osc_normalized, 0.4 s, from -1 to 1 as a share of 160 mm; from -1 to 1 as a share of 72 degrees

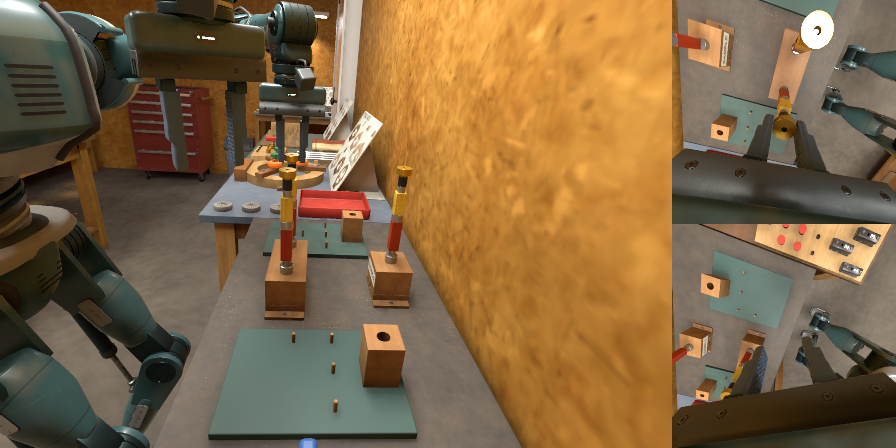R 402 -229 1118, 0 1 -100, -86 -51 -1, 46. L 472 42 1061, 0 0 -100, -100 -5 0, 27. Base. Camera 507 -587 1203, 8 91 -40, 100 -6 7

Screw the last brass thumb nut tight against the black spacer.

[0.000, 0.000, 0.000, 0.000, 0.000, 0.000, 0.17, 0.000, 0.002, -0.001, 0.001, -0.001, -0.662, 0.62, 0.000, 0.000, 0.000]
